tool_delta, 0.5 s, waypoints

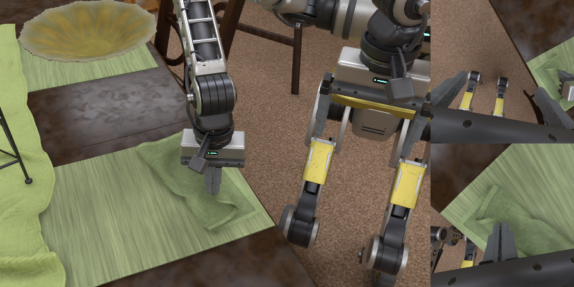R 0 604 573, 0 100 0, -100 0 6, 2. L 214 399 478, 0 100 0, -93 0 36, 110. Camera 670, 0 66 76, 100 -1 0

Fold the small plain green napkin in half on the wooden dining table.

R498442538500500517499 L500500500
